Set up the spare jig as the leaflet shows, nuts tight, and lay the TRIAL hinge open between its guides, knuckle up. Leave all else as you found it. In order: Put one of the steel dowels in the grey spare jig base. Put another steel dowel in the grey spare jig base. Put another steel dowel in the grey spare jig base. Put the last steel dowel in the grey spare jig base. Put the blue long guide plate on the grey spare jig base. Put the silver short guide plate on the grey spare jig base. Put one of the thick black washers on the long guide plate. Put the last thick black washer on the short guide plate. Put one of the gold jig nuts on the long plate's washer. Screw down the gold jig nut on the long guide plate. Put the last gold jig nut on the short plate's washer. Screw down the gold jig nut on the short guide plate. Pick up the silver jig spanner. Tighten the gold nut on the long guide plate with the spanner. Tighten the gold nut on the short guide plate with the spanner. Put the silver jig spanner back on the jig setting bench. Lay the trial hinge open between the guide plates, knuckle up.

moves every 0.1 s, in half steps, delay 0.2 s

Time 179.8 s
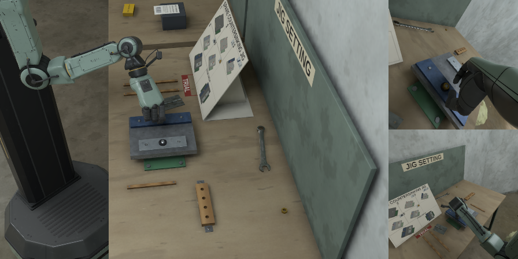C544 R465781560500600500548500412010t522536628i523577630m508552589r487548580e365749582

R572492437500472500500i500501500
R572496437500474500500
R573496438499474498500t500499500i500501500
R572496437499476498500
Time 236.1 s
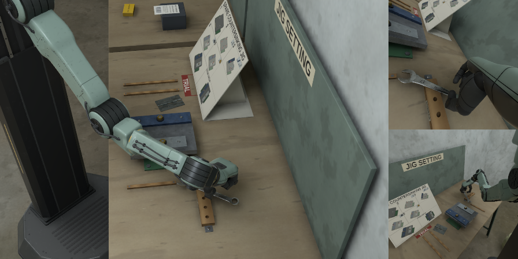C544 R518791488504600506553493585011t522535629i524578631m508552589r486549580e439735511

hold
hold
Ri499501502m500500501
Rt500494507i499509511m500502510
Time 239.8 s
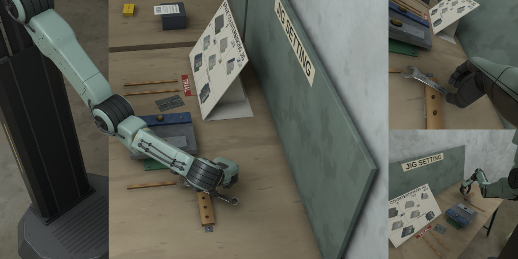C544 R518790488504600506549493587029t520532649i531580650m508581649r486549579e440734511

R499518498503492503500t500505499i500499500m500499500r500500499
R497526497503490503500t500502500i500500501m500500501r501500500
R497526497t500501500i500501500m500501500r501500500
R497518500t500504499i500499499m500498499r500500499
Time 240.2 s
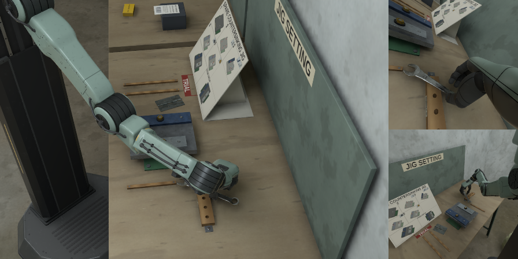C544 R517794488502600508544493589026t520535648i531580650m508580650r487548579e442730509

Rt500499500i500498500m500498500r499500500
hold
hold
Rt500501500i500499500m500498500
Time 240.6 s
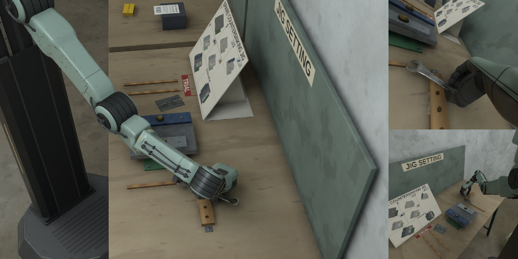C544 R517796488502600508544493590024t520536648i531579650m508579649r487548579e442729509

Rt500504500i500496500m500495500
R500500500i500494500m500495500
Rt500503500m500495500
Rt500503500i500494500m500495500
Rt500503500i500494500m500495500
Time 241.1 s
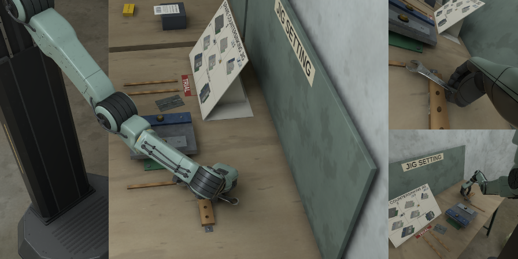C544 R517796488502600507544493589018t520537648i531574650m508574650r486548579e442730509

Rt500499500i500499500m500495500
Rt500503499i500498499m500499499
Rt500508498i499497498m500498498r500500497
Rt501511497i499496498r500500496
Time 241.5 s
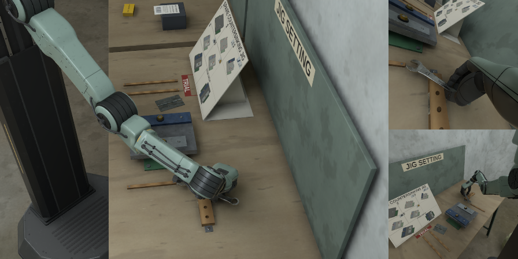C544 R517796488502600508544493589015t520537649i531571651m508570651r486548579e442730509

Rt501509498
Rt501509498i499495499m500496499r500500497
Rr500500497
Rr500500497
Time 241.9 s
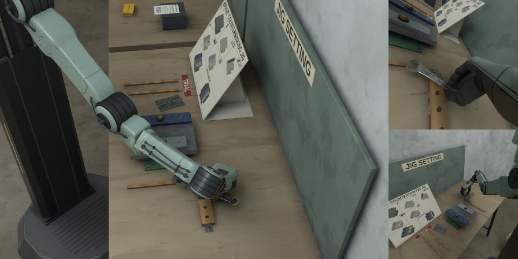C544 R517796488502600507544493589013t520539648i531571650m508571650r486548576e442730509

Rm499496498r500501497
Rt501514496i499492497m499493497r500501497
Rt502523492i498488495m499489495r500501497
Rt503526491i498486495m499488495r500501497
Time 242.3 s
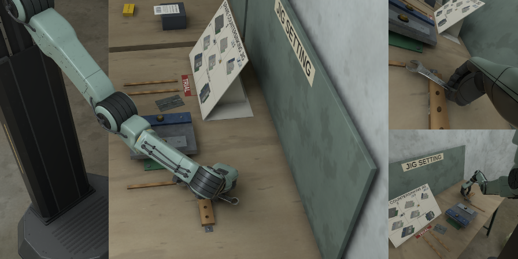C544 R517796488502600508544493589013t520539648i530571650m508571650r486549572e442730509

Rt503526490m499488494r500501498
Rr500502498
hold
hold
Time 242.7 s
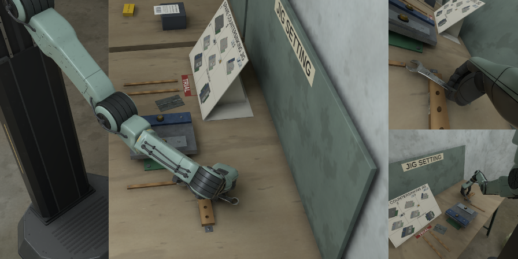C544 R517796488502600507544493589011t520540648i531570650m508570650r486550569e442730509

R500484500
R500470500
R500466500
R500466500
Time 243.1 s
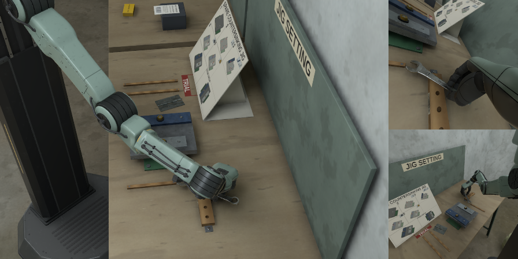C544 R517794488502600507544493589011t520540648i531571650m508570649r486552568e442730509

R500464500
R500464500
R498466501
R498466501
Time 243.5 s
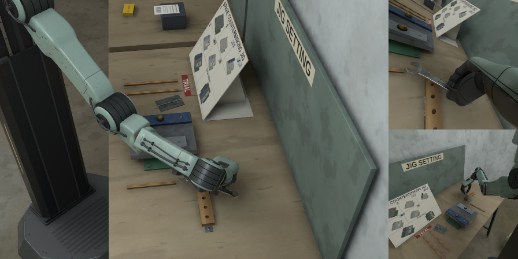C544 R517786488502600507544493589011t520540648i531571650m508570649r486552568e442731509

R500466500
R500466500
R500466500
R500470500
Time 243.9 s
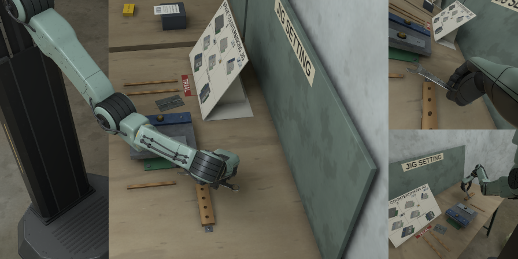C544 R517780488502600507544493589011t520540648i531571650m508570649r486552568e442731509

R500480500
hold
hold
hold
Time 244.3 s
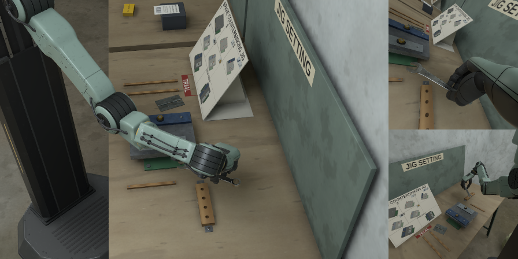C544 R517774488502600507544493589011t520540648i531571650m508570649r486552568e442730509

R505484512500498500500
R508472528500496497500
R517480551499492496500
R525494573500488494500
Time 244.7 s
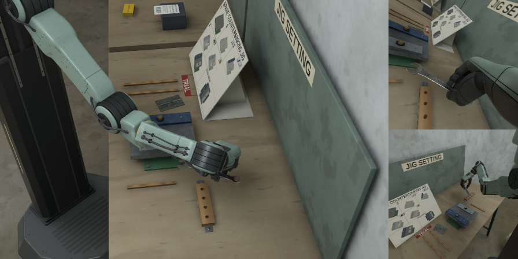C544 R518771491503600507543492590011t520540648i531570650m508570649r486552568e443730510

R527500582502486493500
R526502577501486492500
R521500563502488493500
R516498544502490496500
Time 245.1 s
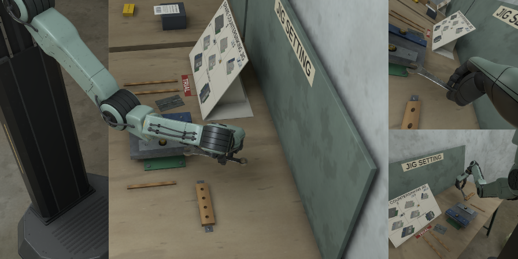C544 R523770505507599508534491593011t520540648i531570650m508570649r486552568e444734517

R508498522
R501500507502500499500t502525491i497485495m500489496
hold
hold
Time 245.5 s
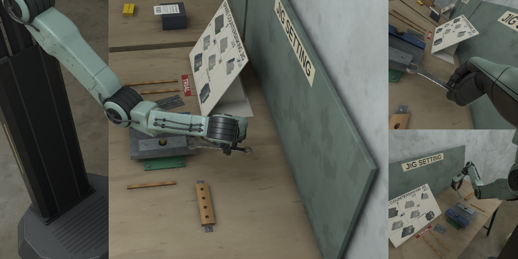C544 R527770514509599508529489595011t520540648i531570650m508570649r486552568e446735522

hold
B493500500
B480500500
B468500500
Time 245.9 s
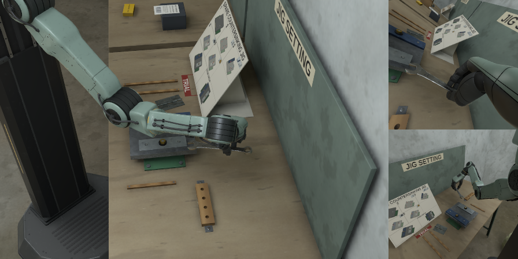C544 R526770514510599509529489595011t519540648i530570651m509570650r486552568e446736522

B458500500
B452500500
B449500500
B451500500
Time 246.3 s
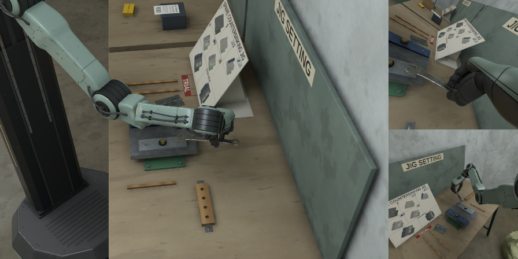C544 R513770527510599509529489595011t519540648i530570651m509570650r486552568e432736534

B457500500
B466500500
B478500500
hold
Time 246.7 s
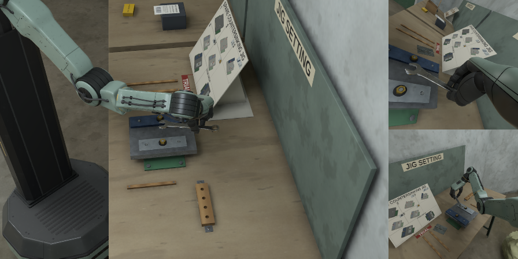C544 R499770540510599508529489595011t519540648i530570651m509570650r486552568e418736548

hold
Ri498486494m498488494
hold
hold
